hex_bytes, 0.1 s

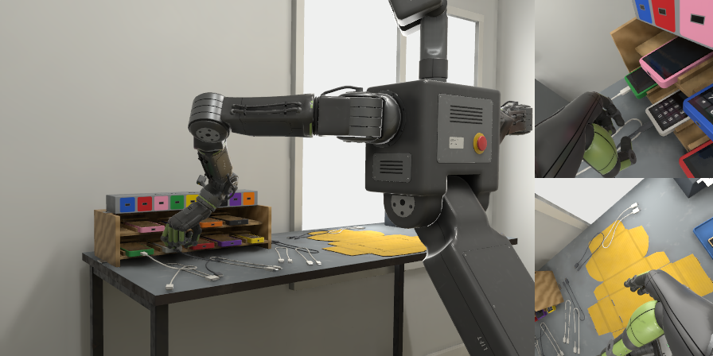R 461 33 1801, -72 42 -55, -5 77 64, 96, tips 15 -12 123, 21 106 124, 4 106 125, -13 107 122, -28 104 102. L -233 260 1386, -10 98 19, 85 -2 52, 8, tips 18 -30 106, 18 -64 108, 7 -43 74, -10 -40 66, -21 -39 59. Base. Camera 303, 0 5 100, 100 -1 0

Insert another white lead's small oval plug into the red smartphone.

80080080080080080000080080080080080080080080080080080080080080080077C8137B78268097D3E92800800800800800800800800800800800800800800800800800800
